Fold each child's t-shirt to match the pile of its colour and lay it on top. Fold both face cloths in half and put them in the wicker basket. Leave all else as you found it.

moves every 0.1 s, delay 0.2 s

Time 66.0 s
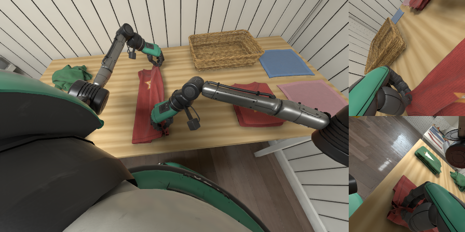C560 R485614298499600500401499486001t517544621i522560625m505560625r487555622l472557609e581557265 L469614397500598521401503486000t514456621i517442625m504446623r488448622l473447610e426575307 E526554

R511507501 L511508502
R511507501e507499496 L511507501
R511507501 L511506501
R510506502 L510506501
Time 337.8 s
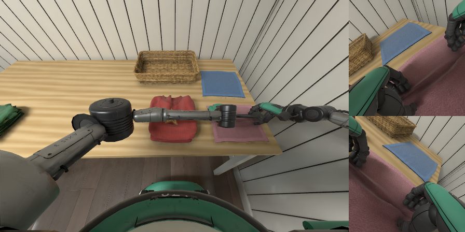C555 R597624328486599501479496598030t516526624i521569625m504570625r487568621l472570609e627537232 L554624325514599502487504401030t515475624i521430625m504429625r487431621l472430609e458568290 E500549

R501503499t503526490i499486496m500492498r500498500l500498500 Lt502477491i500514496m500508498r500503500l500502500
Rt502520491i499487496m500492498r500497500l500497500 Lt501484493i500511496m500507498r500504500l500503500
Rr500496500l500497500 L500502499t501486494i499512496m500507498r500504500l500504500
Rt501517492i500486496m500493499r500496500l500497500 L500502499500499500500t501484493i499514496m500507499e499507496
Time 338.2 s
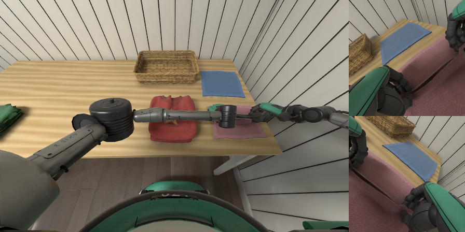C555 R597624328485599502479495598005t517544620i521563624m504565624r487565621l473567609e627537232 L554624325514599502487504401004t517455619i521438624m504435624r488435621l472434609e458568290 E500549

R502503499500500500500t502518491i500485495m500493498l500497500 Lr500503500l500503500
Rt502519491i500484495m500492498r500497500l500497500 L499503500500500500500t501483492i499516495m500508498r500503500
Rt502520490i499484495m500492498r500497500 L499503500t502481491i499517494m500509497r500504500l500503500
Rl500498500 Lt502481490
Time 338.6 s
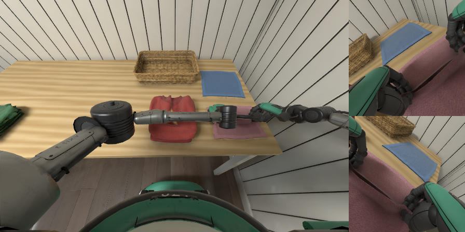C555 R597624328485599503479494598004t517544620i521562624m504563624r487561621l473563609e627537232 L554624325514599503487505401002t517455620i521438625m504437624r488439622l472438609e458569289 E500549

Rt501521489i499483494m500491497r500498500 Lt502480489i500518493m500509497l500502500
Rt502522489i499482494r500498500l500498500 Lt502479489r500502500
L499503500500499500500l501501500
Rm501491497r500498500 Li499519493m501509497r500502500
Rt502523488i500482493r500498500l500499500 Ll500501500
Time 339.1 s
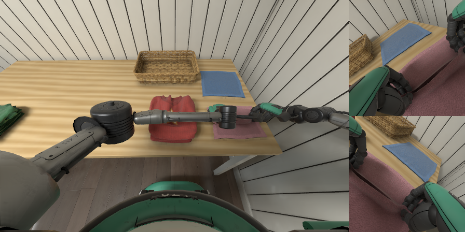C555 R597624328485599503479494598003t517544621i520562625m504562624r487559622l472560609e627537232 L554624325515599503487505401001t518455620i521438625m504439624r488442622l472441609e458569289 E500549

Ri500481493m501491497r500498500 Lt501478489l500501500
Rt502524488l500499500 Lr500502500l500501500
Li498520492m500509496l500501500
Rm500491496r500498500l500499500 Lt501478488m500510496l500501500
Rt502524487m500490496 Lr500502499
hold
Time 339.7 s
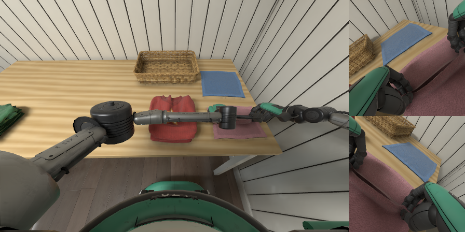C555 R597624328485599503479494598003t518544621i521561625m504561625r487557622l472558609e627537232 L554624325515599504487506401001t518454621i522438626m504439625r487444622l472443609e458569289 E500549

Rr500498499
R501504498i499480493
R501501498t502525487 L499501500
R502498498l500499500 L499498500
R502495499i498480492m500490496r500499500 L499494500
R501492499500500500500t501526486r500499500l500498500 L499491501t501477488i498521492l500501500
R500489499r500499500 L499488501r500501500
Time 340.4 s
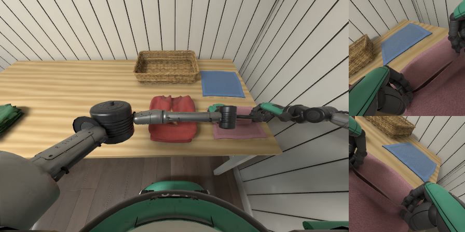C555 R597623327485599502479495598002t519544622i523561626m504560625r487555621l472557609e627537231 L554623325515599503488505401000t518454621i522438626m504440625r487444622l472443609e457569289 E500549

R501487499i497480492r500499500 L499487501
R501486500 L500486501m500510496r500501500
R501486500 L500486501
R501485500 L499486501i499522492r500501500
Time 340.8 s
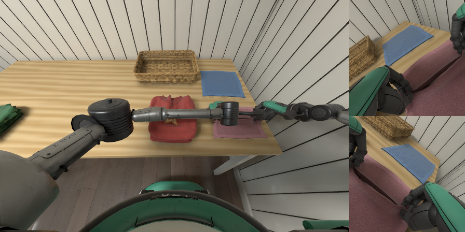C555 R598618327485599502479495598001t518544622i521561626m503559625r487554621l472555609e627536228 L553618325515599503488505401000t518454621i521438626m504440625r487445622l472444609e457567290 E500549

R500484500i499479492 L499484501t502476487l500501500
R500482500 L499482501r500501500
R500480500t502527486 L499480500i497522491m501509496r500501500e499490505
R500478501m501491496r500499500 L499479500m501509496e499488506
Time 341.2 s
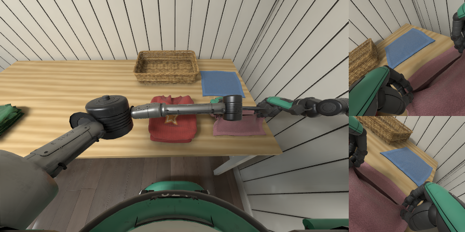C555 R597612327485599502479495598001t517544622i520561626m503559625r487554621l472555609e627534226 L553611325515599503488505401000t519455622i523439626m503442625r487446622l472444609e457565291 E500549

R500478501 L498478501t501475486r500501500l500501500e499484507
R500478501t502527485i500478491m501490496l500499500 L498478501e498480508
R500477502 L499477501e499481507
R500477502r500499500 L499478501e499481506
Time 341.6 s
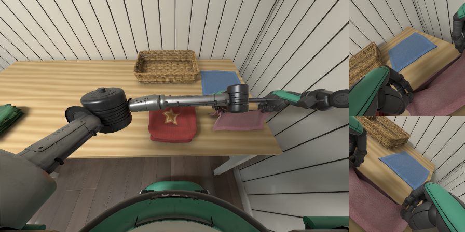C555 R597602327485599502479495598001t517544622i520561626m503559625r487553621l472555609e627533223 L553602326515599503488505401000t518455621i521438626m504442625r487447622l472445609e456558294 E500549

R499478502t501528485 L499478501e498478506
R499479502m501491496 L498479502e498481505
R498481502 L497481502e498482504
R497481503501500500500 L496481503501500500500e496480504
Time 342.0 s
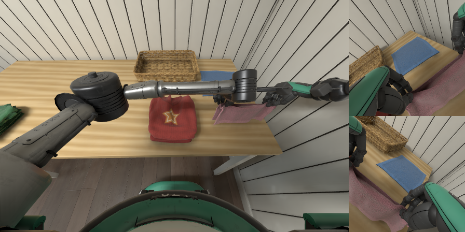C555 R597593328485599502479495598000t520544623i524560626m503557625r487552621l472555609e627533222 L552593326514599503488505401000t518455622i521438626m504442625r487447622l472446609e456550297 E500549

R495482504503500500500 L494481505503500500500m501509496e494482504
R491482507503500500500 L491482507503500500500e491488503
R487482509503500500500 L488481509503500500500
R484481512503500500500l501499500 L484481512503500500500
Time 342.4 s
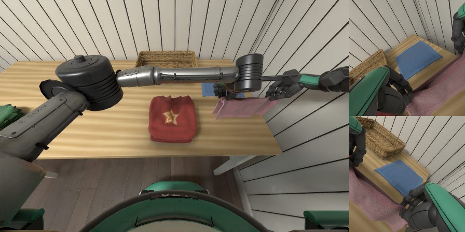C555 R595585329485599505480492598000t520544623i524560626m504557625r487552621l472554609e627533223 L550585328514599506488508401000t518455621i521438626m504442625r487447622l472446609e453543298 E500549

R482482514503500500500 L481483514503500500500
R480483516503500501500 L480483516503500500500
R478485517503500501500 L479484516503500501500
R478486517503500500500 L477486517503500501500
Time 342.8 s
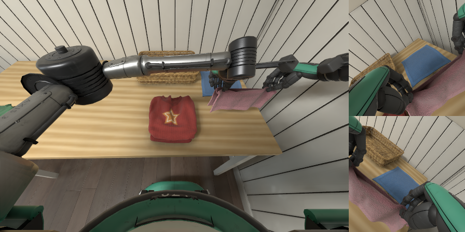C555 R588577335485598509480488597000t520544623i524560626m504557625r487552621l473554609e627533228 L543577334515598510488512402000t518455621i521438626m504442625r487447622l472446609e446540299 E500549

R477488518503500500500 L477488518503500500500
R477491518503500500500 L477491518503500500500e480494500
R477493518504500500500 L477494518503500500500e479496499
R476495519504500500500 L476496519504500500500e480504498
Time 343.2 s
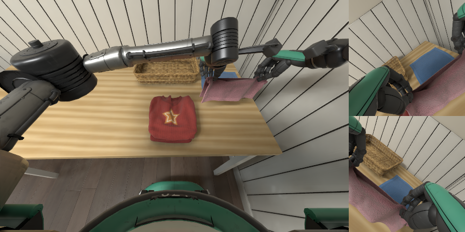C555 R578572343485598513480484597000t520545623i524561626m504557625r488552621l473554609e626534238 L534572342514598515487517402000t518454621i521438626m504442625r487447622l472446609e437538299 E500549

R475496521505500501500 L475496521505500500500
R473498523505500501500 L473498524505500500500
R471499526505500500500e490501531 L471498527505501500500
R468499528505500500500 L468498529505501500500
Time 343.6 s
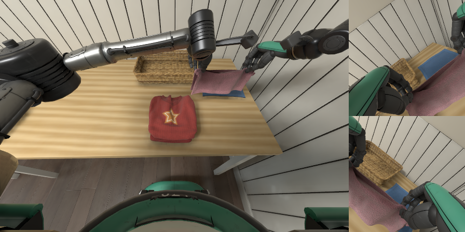C555 R568569352484597520480477595000t520545623i524561626m504557625r487552621l473554609e624536248 L523570350514597521487523403000t518454621i521438626m504442625r487447622l472446609e428539298 E500549

R467498530506501500500 L466498530505500500500
R466499531505501500500i495478491 L465499532505500500500
R465498532505500500500 L465498533505500500500
R465499533506500500500 L465498533505500500500e482499493
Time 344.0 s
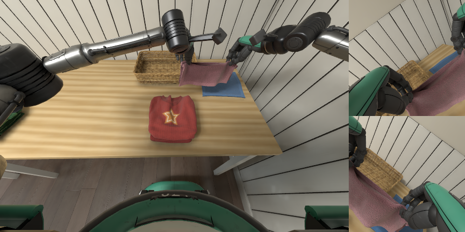C555 R554569365484595527480471594000t520545622i524561626m504557625r487552621l473554609e617537264 L509569364514595528486530405000t518454621i521438626m504442625r487447622l472446609e418540295 E500549

R466499533506501500500t502527485 L464499533505500501500e484498493
R467499532505501501500 L464499533505500501500e487500494
R468499531505501501500 L466499532505500500500e489502495
R470500529506501500500 L468500530505500500500e491502496
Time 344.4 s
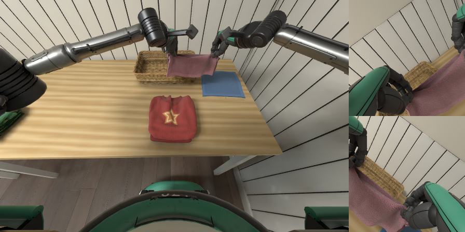C555 R539569380484593534481464591000t517545622i518562626m503556624r488552621l473554609e605540279 L494569378513593534486536408000t518454621i521438626m504442625r487447622l472446609e411540292 E500549

R472499528506500500500 L470499528505500500500e493502496
R475499525505500500500 L473498525506500500500e495501497
R478500522505501500500i502476491 L475499522506499500500
R482501518506501500500 L479500519505500500500
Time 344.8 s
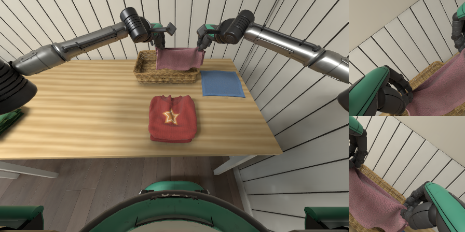C555 R525568392484590540481457588000t517545622i518562626m503556625r487552621l473554609e593541288 L481568391513590541485543411000t518454621i521438626m504442625r487447622l472446609e408540290 E500549

R486500515505501500500 L484499515505500500500
R493500509503501500500 L491499509
R499499503r500499500
hold
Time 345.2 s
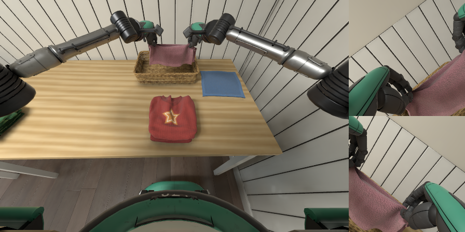C555 R517568400484587546481451585000t518545622i519562627m503556625r488552621l473554609e585543292 L473568399513587547485549414000t518454621i521438626m504442625r487447622l472446609e408541290 E500549

hold
hold
hold
hold
